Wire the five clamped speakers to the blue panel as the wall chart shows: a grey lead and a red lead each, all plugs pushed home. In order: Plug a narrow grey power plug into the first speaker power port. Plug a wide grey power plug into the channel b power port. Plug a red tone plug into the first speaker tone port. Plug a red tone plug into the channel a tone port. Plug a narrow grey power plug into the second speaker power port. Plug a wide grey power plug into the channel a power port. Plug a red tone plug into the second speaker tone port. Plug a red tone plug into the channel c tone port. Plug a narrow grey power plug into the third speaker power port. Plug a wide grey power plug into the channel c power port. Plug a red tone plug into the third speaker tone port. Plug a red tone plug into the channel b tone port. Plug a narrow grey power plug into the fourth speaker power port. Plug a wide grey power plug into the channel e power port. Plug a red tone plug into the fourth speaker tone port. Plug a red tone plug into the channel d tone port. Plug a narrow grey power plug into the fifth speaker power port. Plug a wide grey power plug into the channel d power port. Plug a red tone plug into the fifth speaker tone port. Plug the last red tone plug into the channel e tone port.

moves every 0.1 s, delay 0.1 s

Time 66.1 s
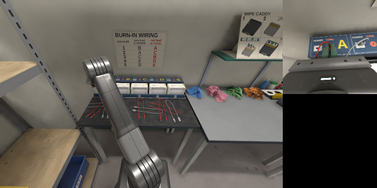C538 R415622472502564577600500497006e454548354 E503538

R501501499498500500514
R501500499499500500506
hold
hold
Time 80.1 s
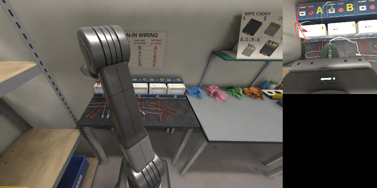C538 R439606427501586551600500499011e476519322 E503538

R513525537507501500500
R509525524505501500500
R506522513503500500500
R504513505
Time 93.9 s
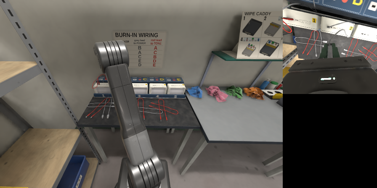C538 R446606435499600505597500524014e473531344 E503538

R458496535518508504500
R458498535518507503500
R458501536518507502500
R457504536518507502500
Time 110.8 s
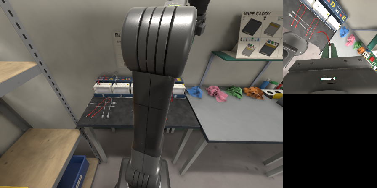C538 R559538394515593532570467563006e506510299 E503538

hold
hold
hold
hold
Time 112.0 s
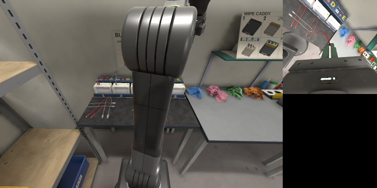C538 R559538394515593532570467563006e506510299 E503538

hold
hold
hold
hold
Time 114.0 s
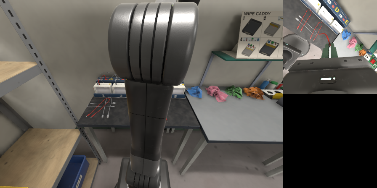C538 R545537391512593535569467564006e503509291 E503538

R448499488502497504500
R447500489502497504500
R447500489502497504500
R447501489501496505500
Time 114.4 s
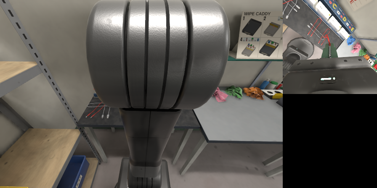C538 R522537387506592538568468566006e501510279 E503538

R447502489501496505500
R447503489501497505500
R447504488502497505500
R448507489501496505500
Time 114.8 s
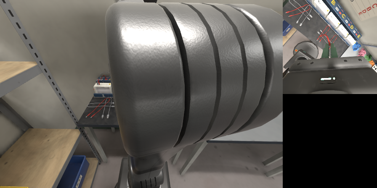C538 R498538382498591540567471568006e505511271 E503538

R448510489501495506500
R449515490500495507500
R453521491499495507500
R463533498498495508500
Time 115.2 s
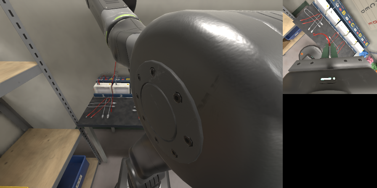C538 R476544377488590541564476572006e511511268 E503538

R474542506498495509500
R484544518498495508500
R490542528498495507500
R491539535498495506500
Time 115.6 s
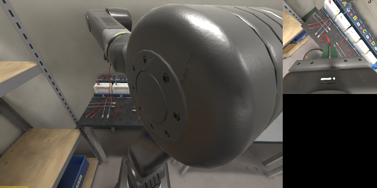C538 R466561382475589537561485578006e510511271 E503538

R490535538499496506500
R490532541500496505500
R490529542501496505500
R489528543501497505500
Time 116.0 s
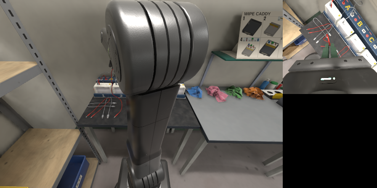C538 R461577399465588533556491582006e501509287 E503538

R489527543501497505500
R489527544501496505500
R489527543501496505500
R489528543501496505500
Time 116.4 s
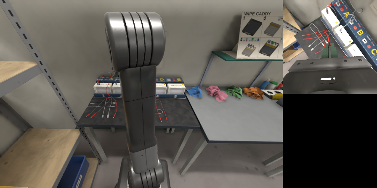C538 R456589417457584532552495585006e495512308 E503538

R490529541501497504500
R490531540501497504500
R490532537501496504500
R493533531500497504500
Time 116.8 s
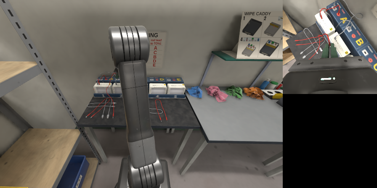C538 R451602435450581529548498588006e490519329 E503538

R495532524500498503500
R496527515500499502500
R498521508500499501500
R500511503
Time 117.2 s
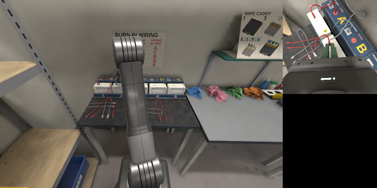C538 R449616445446580527545500589006e487527344 E503538

hold
hold
hold
hold
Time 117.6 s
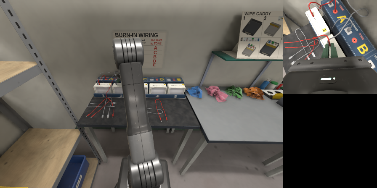C538 R449618446446579527545500590006e487529346 E503538

hold
hold
hold
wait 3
R501499499
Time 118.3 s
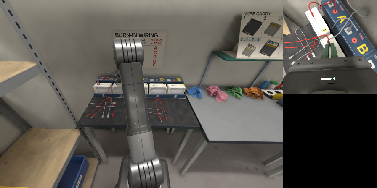C538 R449618446446579527545500590006e487529346 E503538

R502498499
hold
R501499499
hold
hold
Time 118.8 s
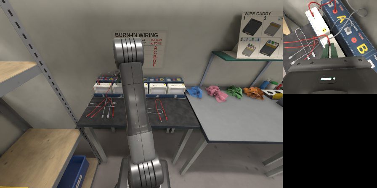C538 R449618446446579527544500590006e487528346 E503538

hold
hold
R500502499500500501500
R500505499
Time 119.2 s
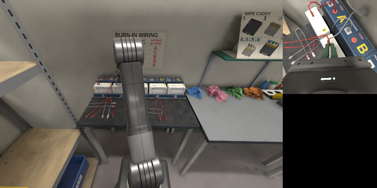C538 R449618446446579527544500590006e487528346 E503538

R500506499
R500505499
R501505499
R501506499
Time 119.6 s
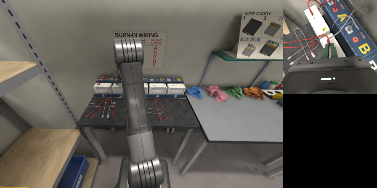C538 R449620445445579527544500590006e487529347 E503538

R501507499
R501508499
R501509499
R501510499
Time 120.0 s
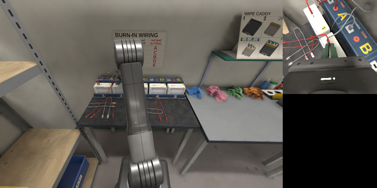C538 R449622446444578528544500590006e487530348 E503538

R501509499
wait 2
R501503499
R501501499500500499514
R501501499500500499513
hold
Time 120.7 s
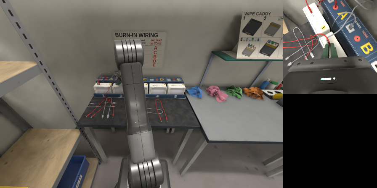C538 R449624446444578528544500590006e487530348 E503538

hold
R501496497500500499500
R507487493499501498500
R513477488498503497500
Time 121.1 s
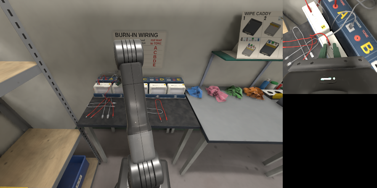C538 R449624445445579527544500590019e487530348 E503538

R514473482496506493500
R511474477494508489500
R505479476493509487500
R502484477491510486500
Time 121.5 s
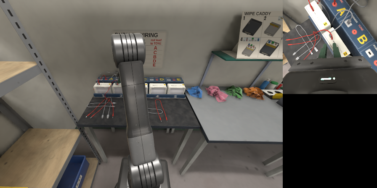C538 R454613438455585527552500586019e488524338 E503538

R499489478490511487500
R498492479490511488500
R497494479490510488500
R496496480490510488500
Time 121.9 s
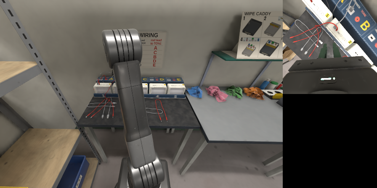C538 R454608429477595519565501576019e484521332 E503538

R495498479489510488500
R495499479488510489500
R496500479488510490500
R496501480488510491500
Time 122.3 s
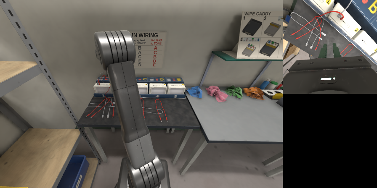C538 R452607420496600505576500565019e479522332 E503538

R495503479487510491500
R495504479487510491500
R494507479487510492500
R495509479487510493500
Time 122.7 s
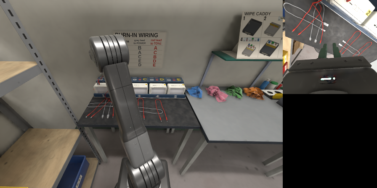C538 R450609411509599486585500553019e474525336 E503538

R495512480486510493500
R495515480485510493500
R495519481485510494500
R496523482486510495500
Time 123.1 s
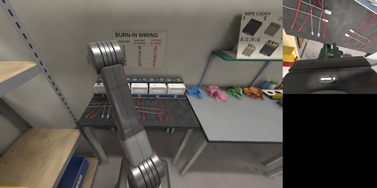C538 R447614403516592463592500539019e468531342 E503538

R497529484486511496500
R497535486485511496500
R497540489486509497500
R498542491488508498500
